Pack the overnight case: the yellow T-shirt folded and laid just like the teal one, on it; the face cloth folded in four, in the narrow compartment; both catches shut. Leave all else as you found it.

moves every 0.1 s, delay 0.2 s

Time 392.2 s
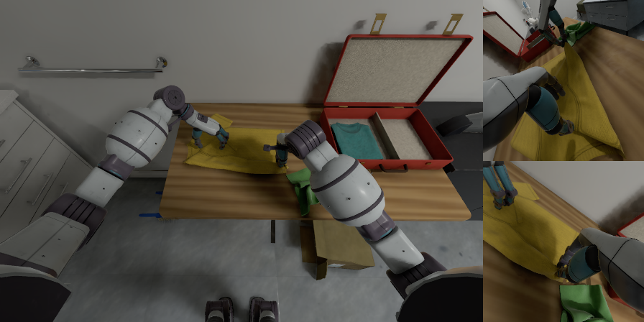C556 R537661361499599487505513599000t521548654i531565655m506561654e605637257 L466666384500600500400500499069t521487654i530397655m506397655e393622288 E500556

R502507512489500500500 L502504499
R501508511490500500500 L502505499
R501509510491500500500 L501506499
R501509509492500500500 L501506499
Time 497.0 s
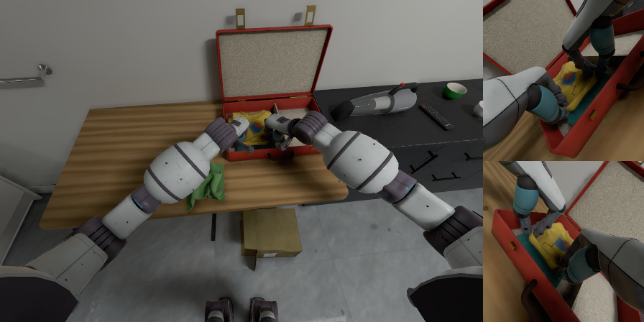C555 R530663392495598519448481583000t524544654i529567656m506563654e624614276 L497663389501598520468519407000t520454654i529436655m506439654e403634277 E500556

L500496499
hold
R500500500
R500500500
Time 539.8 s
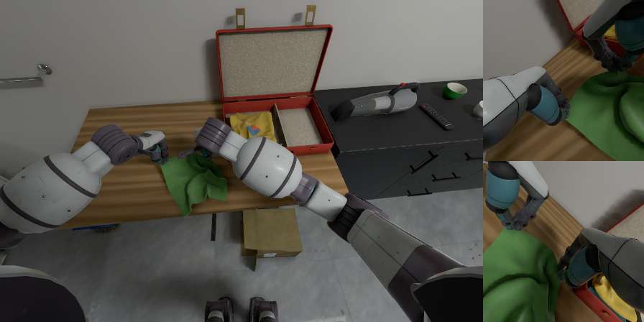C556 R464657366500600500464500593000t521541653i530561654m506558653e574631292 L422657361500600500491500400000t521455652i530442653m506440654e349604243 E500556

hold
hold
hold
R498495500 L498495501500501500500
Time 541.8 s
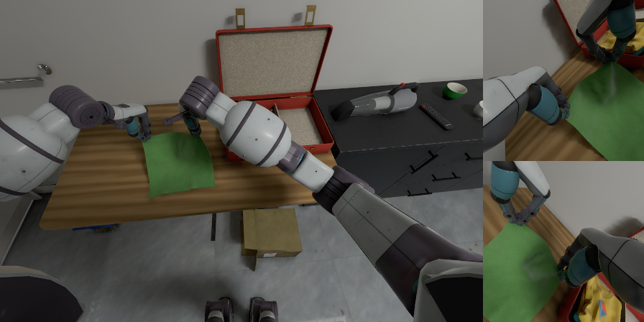C555 R454636379500600500454500589000t521541653i530561654m506558653e564620308 L410636374500600500473500404000t521455652i530442653m506441654e342590251 E500556

R496496523500497500500 L495495524500503500500
R497501522 L497501522501502500500
R498507521 L497505521501501500500
R498512520 L498512520
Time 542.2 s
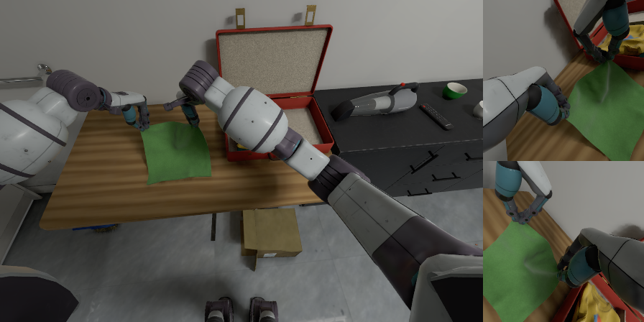C556 R452633389501600500450501586000t521542653i530561654m506558653e561615313 L407633384500600499467500405000t522455652i530442653m506441654e345591259 E500556

R498514520 L498514521
R498517520 L498518520
R498519519 L498519519
R498519517 L498518517
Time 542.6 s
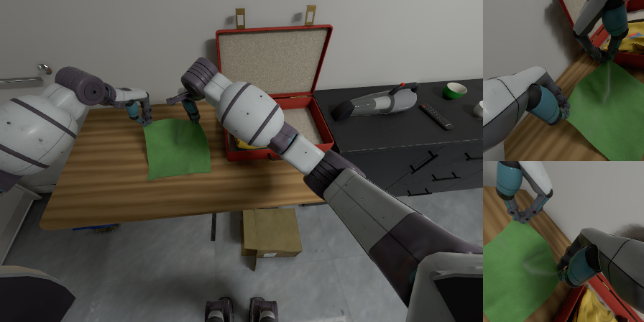C555 R451637397501600499450501586000t521542653i530561654m506558653e557613315 L406637392500600500467500406000t522455652i530442653m506441654e350595265 E500556

R498518515 L498517516
R498516514e496497502 L498517515
R498516513 L499517514
R499516512 L499516512
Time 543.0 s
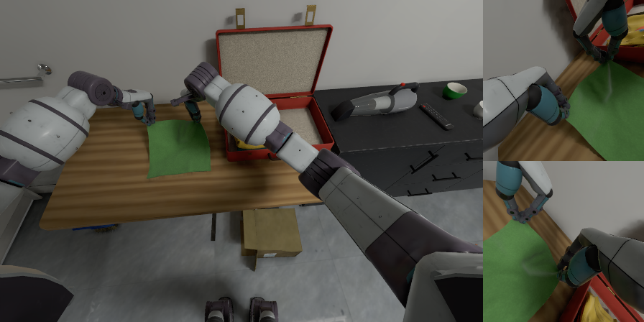C556 R451645405501600499450501586000t521542653i530561654m506558653e554612315 L406645400500600500467500406000t522455652i530442653m506441654e355599270 E500556

R499516511 L499516511
R500515510 L498515510
R499514510 L499514510
R499514508 L499514508500500500500
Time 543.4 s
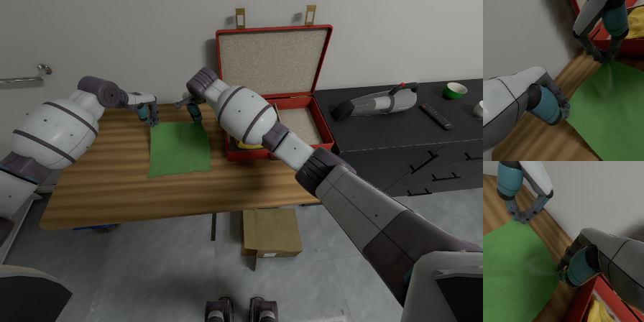C556 R450652410501600499450501586000t521542653i530561654m506558653e552612316 L405652405500600500467500406000t522455652i530442653m506441654e359602273 E500556

R499513507 L500514507
R500512506 L500512507
R500511505 L499511505
R500507503 L499506503
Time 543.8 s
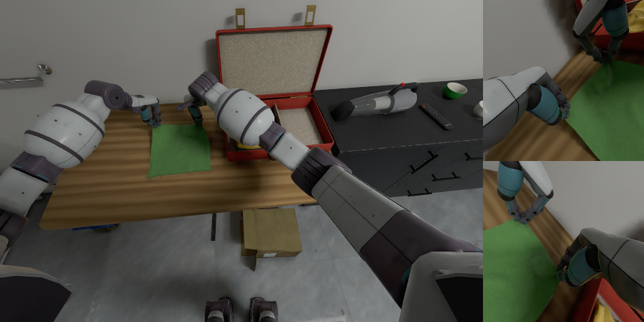C556 R450657414500600500450501586000t521542653i530561654m506558653e549612316 L405658409500600500467500406000t522455652i530442653m506441654e362604276 E500556

hold
hold
hold
R500500500
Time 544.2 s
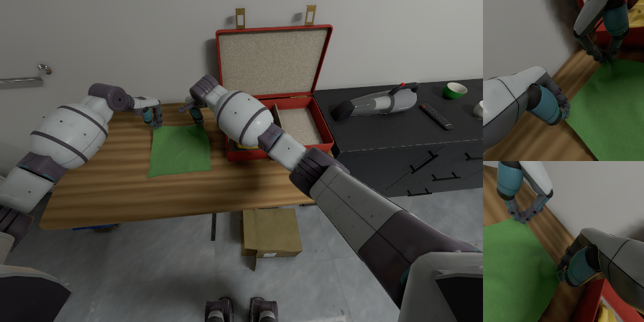C556 R450660415500600500450500586000t521542653i530561654m506558653e548612316 L404660410500600500467500406000t522455652i530442653m506441654e364605277 E500556

hold
hold
R500499497501499500500 L501500498
R501498493 L501498494502500500500
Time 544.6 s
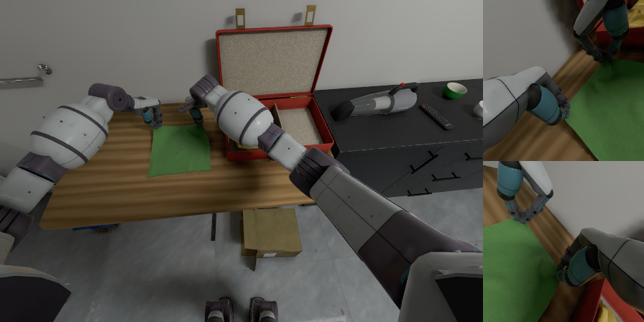C556 R450660415500600500450500586000t521542653i530561654m506558653e548612316 L404660410500600500467500406000t522455652i530442653m506441654e363605277 E500556

R502497490502500501500 L501497490503500500500
R502497489503500501500 L501496488503500501500
R501496488504500500500 L502497487503500501500e489497487
R501495487504500500500 L502495488503500500500
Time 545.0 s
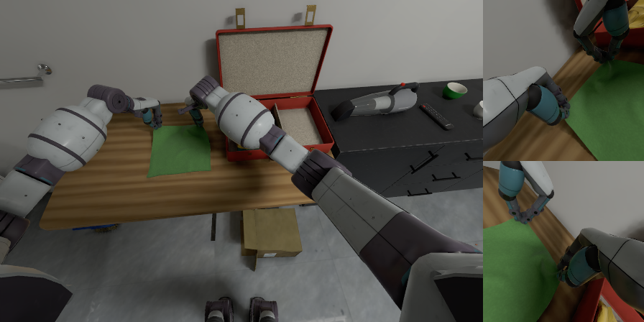C556 R450659413500600502449498586000t521542653i530561654m506558653e550613314 L405660408500600502467502406000t522455652i530442653m506441654e362605274 E500556

R502495486503500501500 L501495486503500500500
R502495486503500501500 L501494486504500500500
R502492486504500500500 L502493485504500500500
R502492484504500500500e511505493 L502492485504500500500
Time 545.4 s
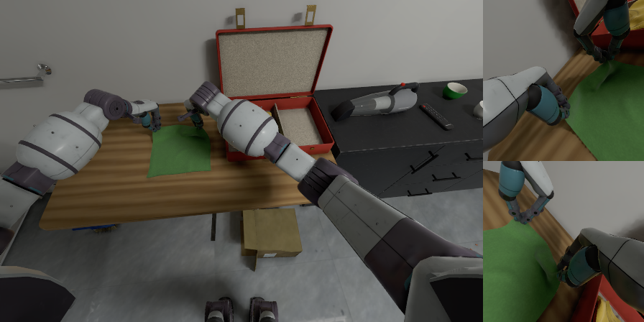C556 R451657407499600507449493586000t521542653i530561654m506558653e555617311 L405658403499600507467506406000t522455652i530442653m506441654e358604268 E500556

R502492484504500500500e512504493 L502491485504501501500
R501490485504500500500 L502490484504500501500
R502491484504500500500 L502491484504500500500
R502491483505500501500 L502492483505500500500
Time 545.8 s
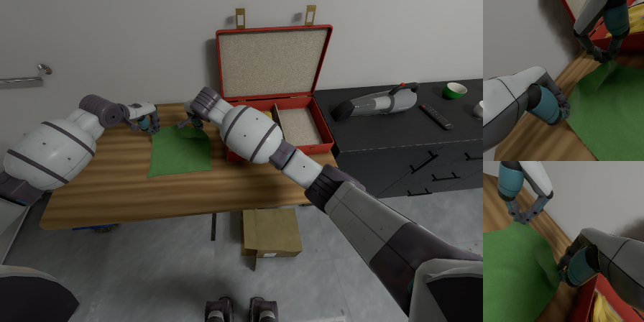C555 R451654402498599513449488585000t521542653i530561654m506558653e560620308 L406654397499599513466512407000t522455652i530442653m506441654e353603261 E500556

R502491482505500501500 L501490483506500501500
R502490481505500501500 L502490481506500501500
R503492481506500500500 L503492481506500500500
R503495482506500500500 L503496481505500500500
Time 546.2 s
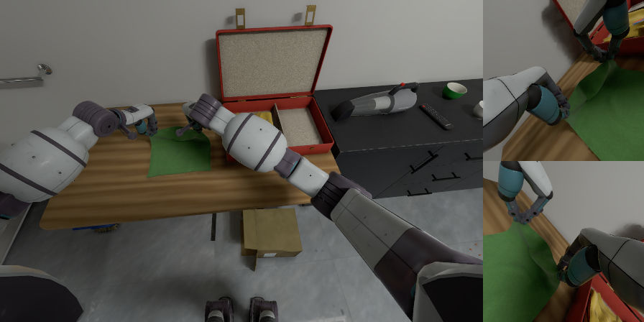C556 R452650395497598520450481584000t521542653i530561654m506558653e564623304 L407650391498598520466518408000t521455652i530442653m506441654e349601253 E500556

R502500482506500500500 L503500482505500501500
R502504482506500500500 L502504483506500501500
R502508482505500501500 L503508482506500500500
R502510483505500501500 L502510482506500500500
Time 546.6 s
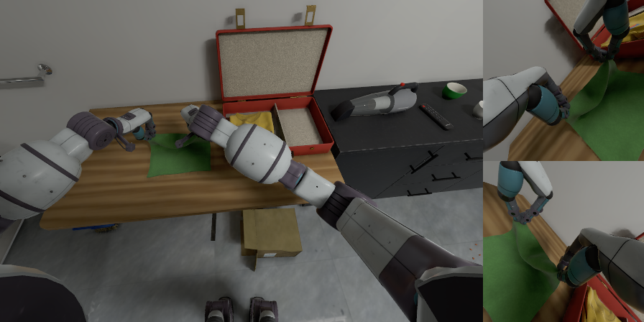C555 R453648388497596529450474582000t521542653i530561654m506558653e568627298 L408648383497596528466525409000t521455652i530442653m506440654e346600244 E500556

R502511484505500500500e510509485 L502511484505500501500
R502512485505500500500 L502512486504500501500
R502511487505500500500 L501511488504500501500
R501511488504500501500 L501511488504500501500
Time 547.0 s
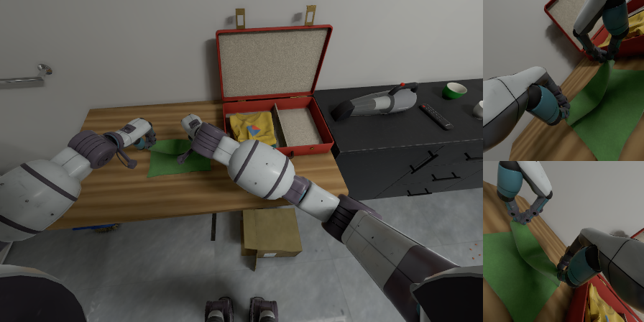C555 R454651381496593536450467580000t521542653i530561654m506558653e571632291 L409652376496593536466533412000t521455652i530442653m506441654e347603234 E500556

R501511488504500501500 L502511489504500500500
R501511489504500500500 L502511489504500500500
R501511490503500500500 L501511491503500500500
R501511493503500500500 L501511492503500501500
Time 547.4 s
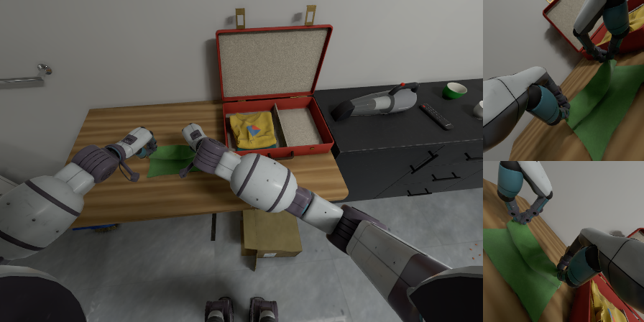C556 R455656376495591541450462578000t521542653i530561654m506558653e574636285 L410656371496591541466537414000t521454652i530442653m506440654e349606226 E500556

R501511494 L500510494503500501500
R501510494502500500500 L501510494
R501505496502500500500 L500506496502500500500
hold
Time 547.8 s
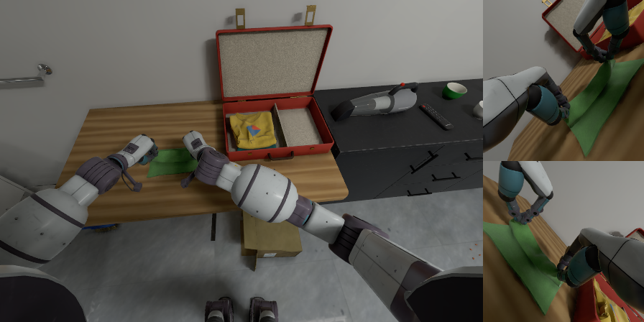C556 R455660373495589545450459576000t521542653i530561654m506558653e575638280 L410660368495589545465541416000t521454652i530442653m506441654e352610220 E500556

hold
hold
R500502498502499500500 L501502498501500501500
R500504496504499500500 L501503496503501501500
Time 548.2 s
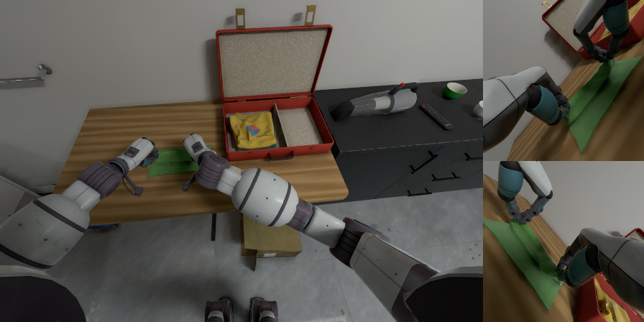C555 R455661372495588547450457576000t521542653i530561654m506558653e575639278 L410662367495588547465543416000t521454652i530442653m506441654e353612218 E500556

R501505494505498500500 L501505494505501501500
R501504494506498500500 L500505494506501502500
R501505494506498499500 L501506493506502502500
R500507493507497499500 L501506493506502502500
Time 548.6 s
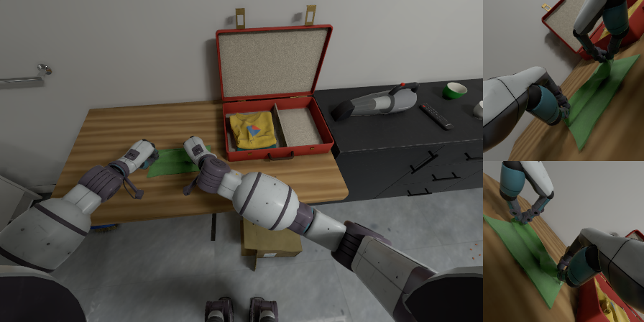C556 R455663370494586550449454573000t522542653i530561654m506558653e576640276 L410663366495586550464545418000t521454652i530442653m506441654e355614214 E500556

R500507493508497499500e507503490 L501506493507502502500
R501507492508497499500 L501507492507502502500
R502506492507498499500 L500506492507502502500
R501506491507498499500 L501506492507502502500
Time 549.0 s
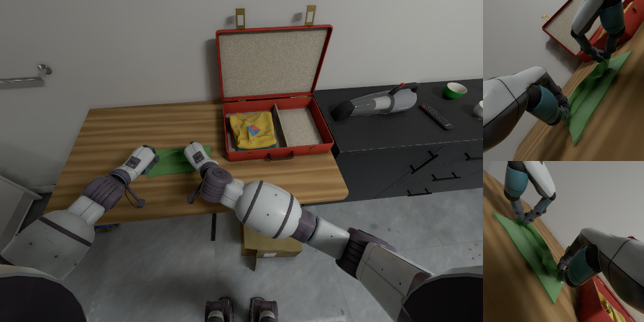C556 R456665368493581558446448566000t522542653i530561654m506558653e579641271 L411665363494581558460551424000t521454652i530441653m506441654e360618207 E500556

R500505492507497499500 L501506493507502503500
R500505493506497499500 L501506494506502503500
R501505495505498499500 L501505495505501502500
R501504496504499499500 L500504495504501501500
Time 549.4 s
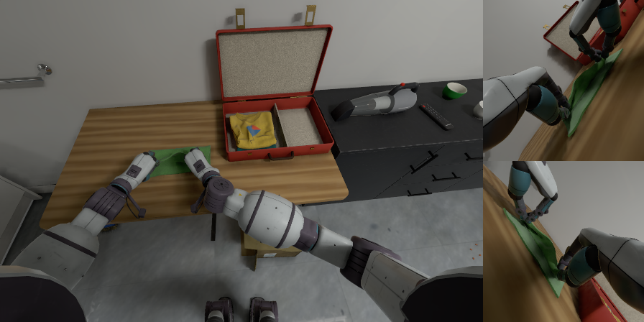C555 R456667365492575566443443559000t522542653i530561654m506558653e581643266 L411667360493575566456557430000t521454652i530441653m506441654e366622200 E500556

R500502497503499499500 L500502497
R500501499 L500501499
hold
hold
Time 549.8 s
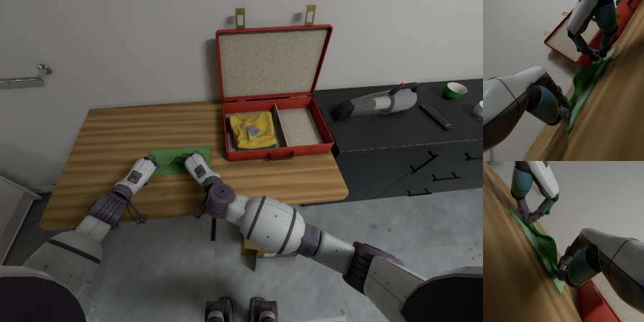C555 R456668363492571570440440554000t522543652i530561654m506558653e582644264 L411668359492571570454560434000t521454652i530441653m506441654e370624197 E500556

L500500500
hold
hold
R501500499 L499500499
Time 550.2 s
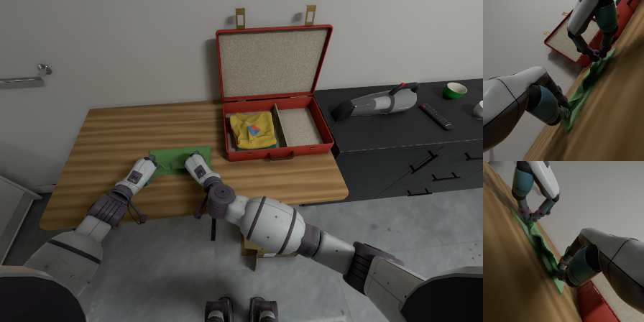C556 R456668363492571570440440553000t522543652i530561654m506558653e582644263 L411668359492571570454560434000t521454652i530441653m506441654e370624196 E500556

R502500499 L498500499
R503500498 L498499498
R503499498 L498499497
R503499498 L498500497
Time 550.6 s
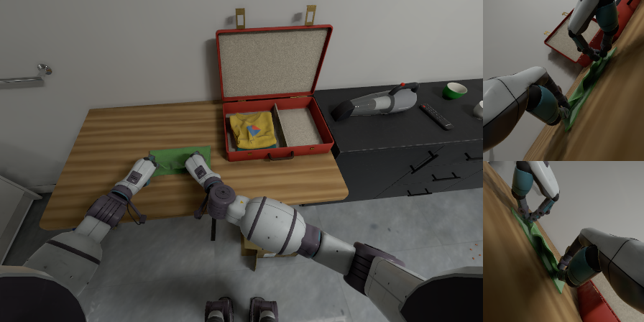C556 R457668363492571570440440553000t522543652i530561654m506558653e582644263 L411668358492571570454560434000t521454652i530441653m506441654e370624196 E500556

R502499499 L498500498
hold
L499500500
R500500500
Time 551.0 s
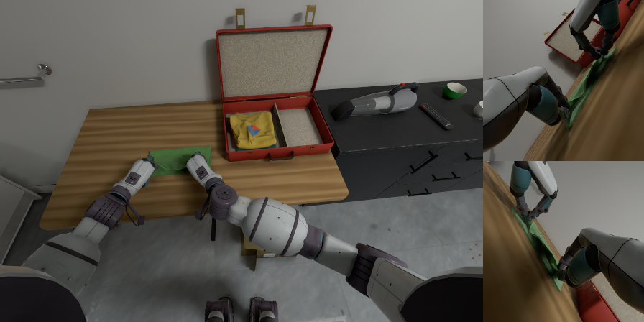C555 R458668362492571570440440553000t522543652i530561654m506558653e583644263 L410668357492571570454560434000t521454652i530441653m506441654e369623195 E500556

hold
hold
R500499500t501512497m500498499 L500499500
R500498500t501506498i500499499m500505500 L500498500t501496498i500498500m500496499
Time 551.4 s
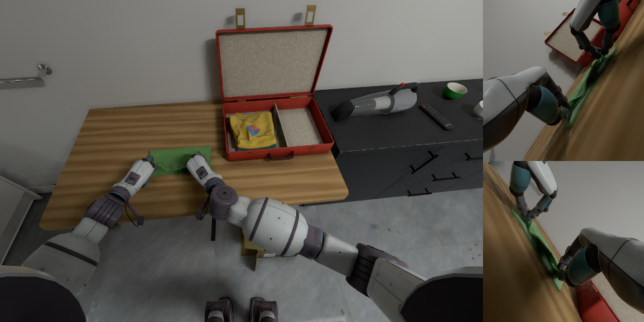C556 R458668362492571570440440553000t522543652i530561654m506558653e584644262 L410668357492571570454560434000t521454652i530441653m506441654e369623195 E500556

R500498500t500496500i500513501m500518501 L500498500t500507500i501485502m499483501
R500498500t500488501i500521501m500523501 L500498500t500515501i501476501m500478500
Rt500486501i500521501m500517500 L500498500t500516502i501477501m500483500
R500498500t500490501i500515500m500513501 L500498500i499485500m500487500
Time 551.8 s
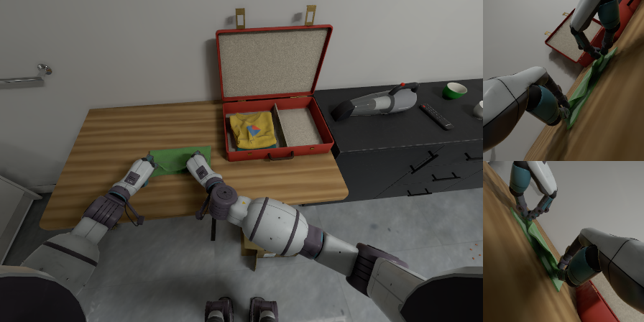C556 R458667362492571570440440553000t522543652i530564654m506564653e584644263 L410668357492571570454560434000t521454651i530438654m506436654e369623195 E500556

R500498500499500500500i500506499m500506500 L500498500
R501498500 L500498500499500500500t500501500
R501498500 L499497500
R501498499 L499497500
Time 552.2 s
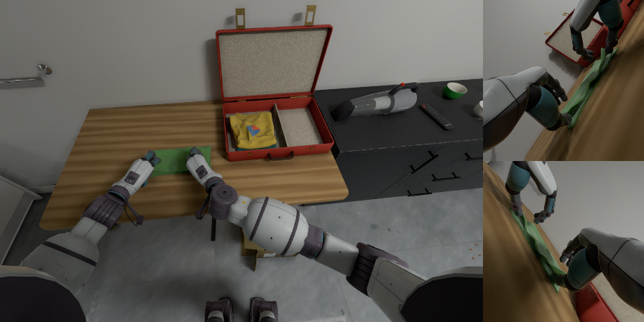C556 R458667362492571570440440554034t522530653i530585655m506584655e584643263 L409667357492571570454560434034t521469653i530415655m506416654e369623195 E500556

R501497499499500500500 L499497499
R501497499 L499497499499500500500
R501495500498500500500e503496507 L499496499497500500500
R502495499496500500500e504495509 L499495498496500500500
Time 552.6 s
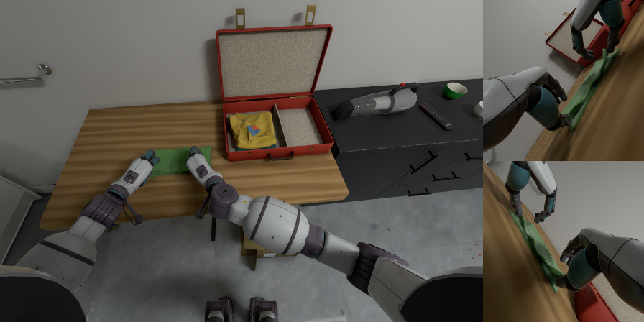C556 R458666362492572569440441554035t522530653i530586654m506585654e584643263 L409666357492572569454559434035t521470653i530415655m506414654e367622195 E500556

R503493498495500499500e505495510 L498494497496500499500
R504494496495500499500e505495508 L498494496495500499500
R504492496495500499500 L497492495495500499500
R504492496495500499500 L497491495495500500500
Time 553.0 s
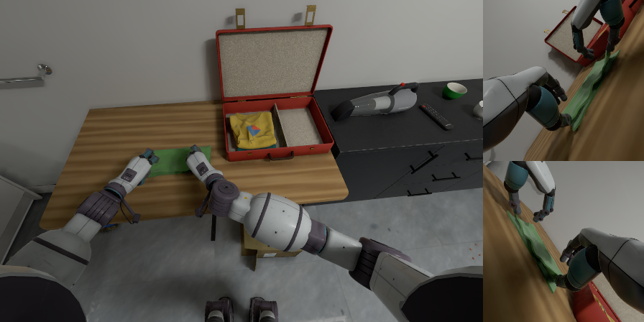C556 R459664361492575566440444557035t522530653i530586654m506585654e586641266 L409664356493575566454556431035t521470653i530415655m506414654e363618197 E500556

R504492496493499499500 L497492495494500500500
R504491497492499498500 L497491497493500499500
R505490499492498498500 L495490497492500499500
R505491498492498498500 L495490496492500499500
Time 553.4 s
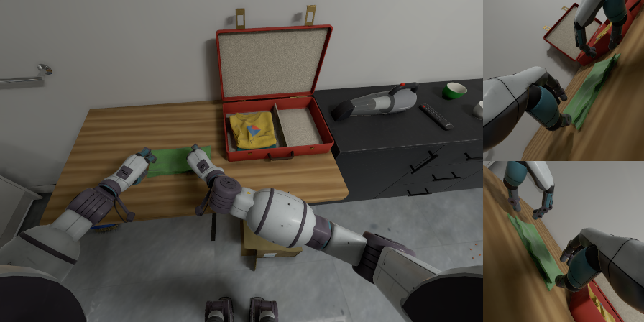C555 R461661359493580560439449561035t522530653i530586654m506585654e588639270 L407661354493580560455551427035t521470653i530415655m506414654e356610199 E500556

R507489498492498498500 L495489496492500499500
R506488497492498498500 L495489496492500499500
R507488498492498498500 L494488497492500499500
R507489498492498498500 L494490497492500499500
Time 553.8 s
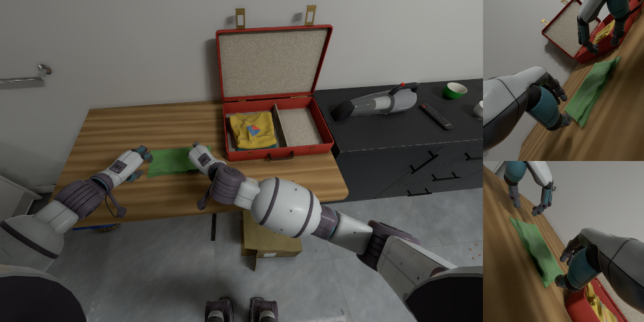C556 R463657358494586551436458564035t522530653i530586654m506585654e592635276 L405657352494586551456544422035t521470653i530415655m506414654e346599204 E500556

R505493499 L496493498
R501497500498499499500 L499497499498500500500
hold
hold
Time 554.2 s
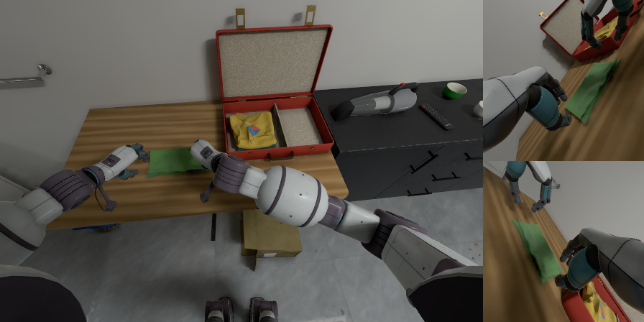C556 R466653357495590542433465566035t522530653i530586654m506585654e594631281 L403653350495590543456536418035t521470653i530415655m506414654e338587209 E500556

R498500501499498500500t500499500i500502500m500502500 L497499500499501500500
R495500503497496499500t500495500i500505500m500506500e502491514 L495497500
R493500505496494499500t500492500i500508500m500509500 L494496501499501499500
R492500506496492499500t500490500i500510500m500510500 L494497500498500499500
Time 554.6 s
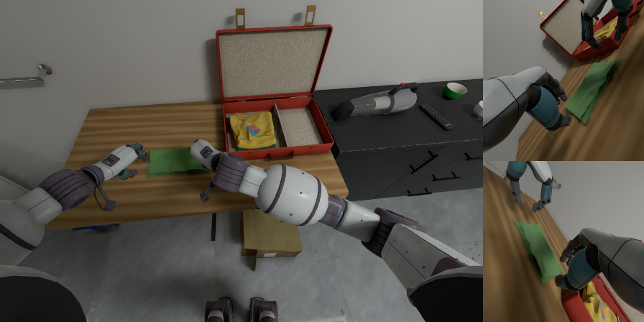C555 R465653357495591541432466565036t522530653i530586654m506586654e594630282 L403653350495591542456536418035t521470653i530415655m506414654e337586210 E500556

R492500506496491499500 L492496500498500499500
R491499506495491499500 L491495500498501499500
R490500506494491498500 L490495500498501499500
R489500507494490498500 L490494500497501499500
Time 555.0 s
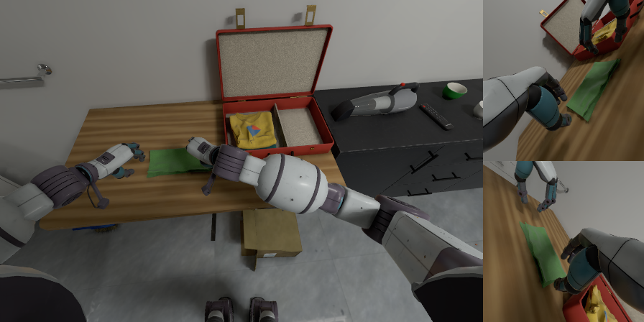C556 R462653359493593536425471560055t522520653i530596654m506596654e595625290 L400651350497592540456534417035t521470653i530415655m506414654e335580212 E500556

R487500507494489498500 L490495500
R487501507494488499500 L490494500498501499500
R487502507493488499500 L489495499497501499500
R487501508493488498500 L488493500497501499500
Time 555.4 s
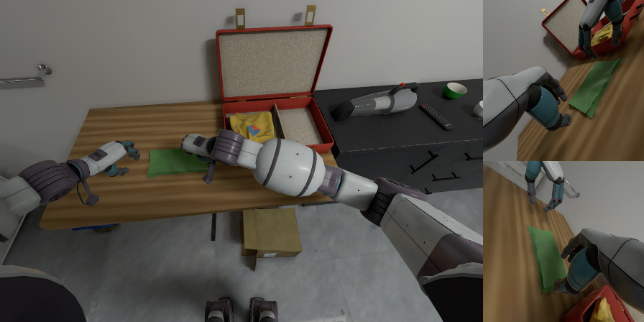C556 R457653361491596528417478550058t522519653i530597654m506597654e593618300 L396649350498593537455532417035t521470653i530415655m506414654e331570215 E500556

R486501508493488498500 L489493500497500499500
R485501508493488498500 L489494499497500499500
R484502507494488498500e484477525 L489495499497501499500
R483502508496487497500 L489494500497501499500
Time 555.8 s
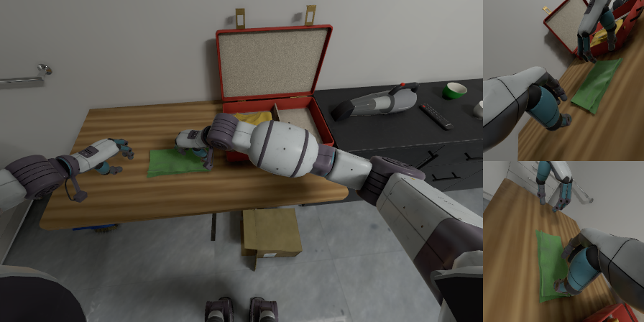C556 R451654364490598517408484537058t522519653i530597654m506597654e589609310 L392646350500594533455530416035t521470653i530415655m506414654e328559218 E500556

R482503508496487497500 L489494500497501499500
R481505508496487496500 L490495499497501499500
R481505508497488496500 L490495499497501498500
R481506508497488497500 L490494500497501498500
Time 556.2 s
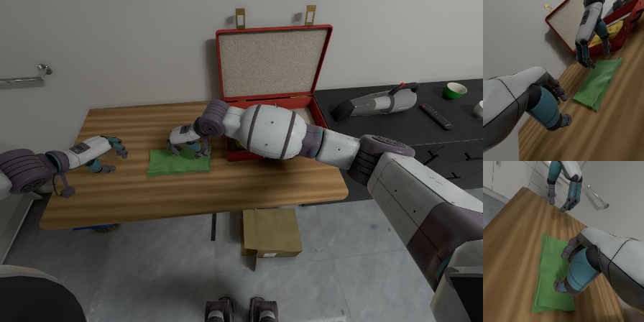C556 R444655366492599509403490521058t522519653i530597654m506597654e581600320 L387644349502596529454527415035t521470653i530415655m506414654e326548221 E500556

R484507506497489497500 L490495500496501498500
R486508506497489497500 L491495499496501498500
R489509504498489497500 L491495499497501498500
R491510503498490497500 L491496499497501497500
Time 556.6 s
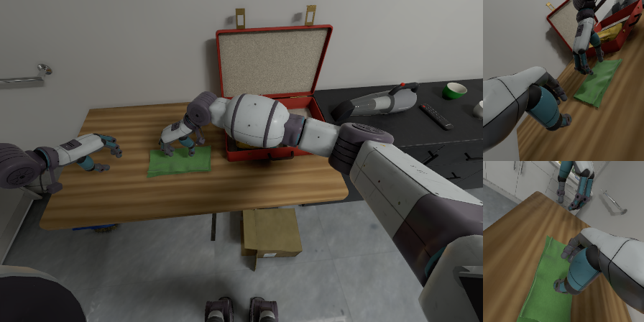C555 R437658369496600504400496504058t522519653i530597654m506597654e569596325 L383642349505597525454524415035t521470653i530415655m506414654e326544222 E500556

R494511501498493498500 L492496500497501498500
R496514501499496499500 L493496500497501498500e501503497
R498518500 L494497500e501506495
R499518500 L495497500498500498500e501506496
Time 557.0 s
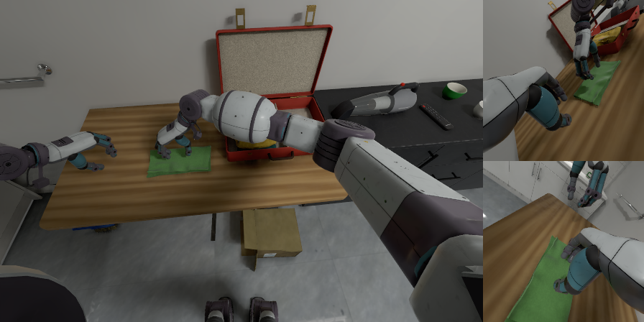C556 R433662370499600500401499490058t522519653i530597654m506597654e559596327 L380640348508597521453522414035t521470653i530415655m506414654e326544220 E500556

R500512499
hold
hold
hold
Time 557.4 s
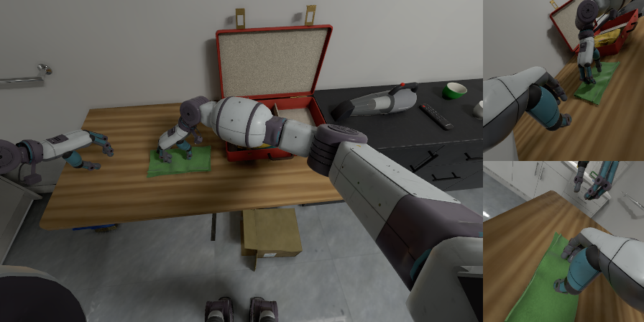C556 R433669370500600500401500489058t522519653i530597654m506597654e557598326 L377639348510598518453521414035t521470653i530415655m506414654e326546219 E500556

R500502500500500499500 L500500500
R499503501
R499505501
R499506501
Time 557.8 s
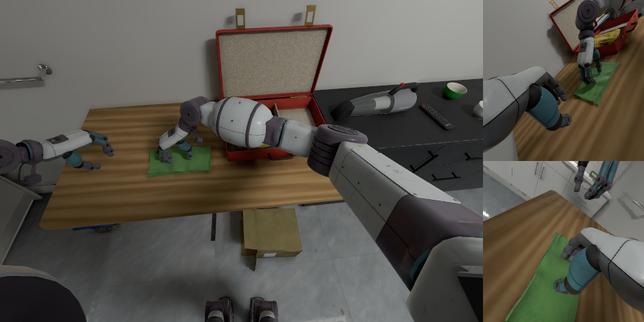C556 R433669370500600500401500489058t522519653i530597654m506597654e556598326 L377639348510598518453521414035t521470653i530415655m506414654e326546219 E500556

R500506501500500499500
R500505501
R500506501
R500507501i500500501
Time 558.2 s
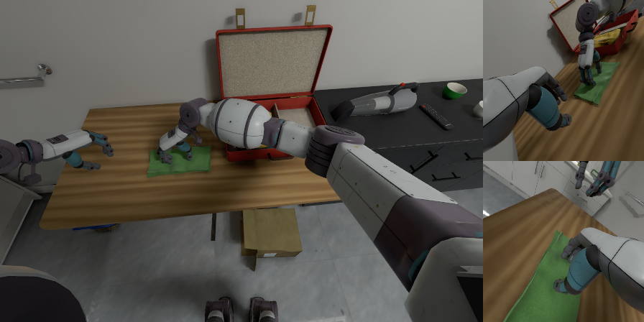C556 R432671371501600500401501489058t522519653i530597654m506597654e555599325 L377639348510598518454521414035t521470653i530415655m506414654e326546219 E500556

R500506501500500499500m500501501
Rt499500500
Rm500502501
R501506501
